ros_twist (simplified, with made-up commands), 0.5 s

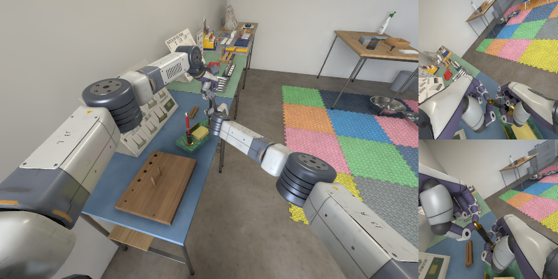R 799 154 897, 57 70 -44, 78 -63 0, 1, tips 17 34 106, 19 55 108, 7 45 62, -11 44 55, -22 42 50. L 798 152 956, -3 0 -100, -89 45 2, 0, tips 18 -34 107, 19 -55 109, 7 -43 68, -10 -40 61, -21 -40 55. Head 12 44. Camera 130 18 1350, 71 15 -69, 20 -98 0

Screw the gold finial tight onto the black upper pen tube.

right_twist: {linear: {x: 0.000, y: 0.000, z: 0.000}, angular: {x: 0.00, y: 0.00, z: 0.00}}
right_gripper: {position: 0.000}
right_thumb: {thumb_x: 0.000, thumb_y: 0.000, thumb_z: 0.000}
right_index: {index_x: 0.000, index_y: 0.000, index_z: 0.000}
right_middle: {middle_x: 0.000, middle_y: 0.000, middle_z: 0.000}
right_ring: {ring_x: 0.000, ring_y: 0.000, ring_z: 0.000}
right_little: {little_x: 0.000, little_y: 0.000, little_z: 0.000}
left_twist: {linear: {x: 0.000, y: 0.000, z: -0.001}, angular: {x: 0.00, y: 0.00, z: -0.19}}
left_gripper: {position: 0.000}
left_thumb: {thumb_x: 0.000, thumb_y: 0.000, thumb_z: 0.000}
left_index: {index_x: 0.000, index_y: 0.000, index_z: 0.000}
left_middle: {middle_x: 0.000, middle_y: 0.000, middle_z: -0.005}
left_ring: {ring_x: 0.000, ring_y: -0.002, ring_z: -0.006}
left_little: {little_x: -0.001, little_y: -0.003, little_z: -0.006}
head: {pan: 0.00, tilt: 0.00}
